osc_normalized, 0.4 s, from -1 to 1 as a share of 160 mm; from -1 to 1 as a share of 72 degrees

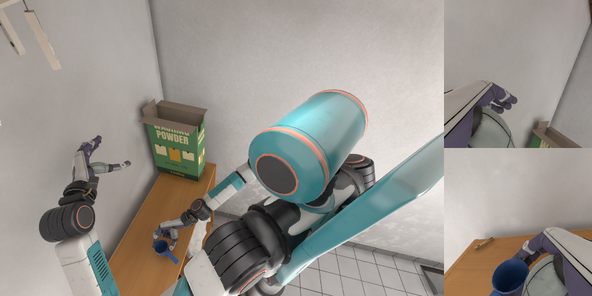R 323 304 61, -46 63 -62, 80 60 2, 46, tips 15 13 122, 24 74 123, 6 74 123, -9 31 78, -18 32 70. L 448 339 511, 52 -80 -30, -84 -41 -36, 93, tips 15 10 122, 21 -103 119, 4 -105 123, -13 -106 119, -28 -101 98. Camera -75 317 935, 60 -43 -67, -53 -84 5

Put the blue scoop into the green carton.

[0.187, 0.073, 0.468, 0.054, -0.089, 0.068, 0.35, 0.003, 0.028, -0.006, -0.003, -0.027, -0.005, 0.001, -0.026, -0.009, 0.001, -0.008, -0.028, 0.010, -0.004, -0.035, 0.004, 0.000, -0.001, 0.000, 0.000, 0.000, -1.00, 0.000, 0.000, 0.000, 0.000, 0.000, 0.000, 0.000, 0.000, 0.000, 0.000, 0.000, 0.000, 0.000, 0.000, 0.000]
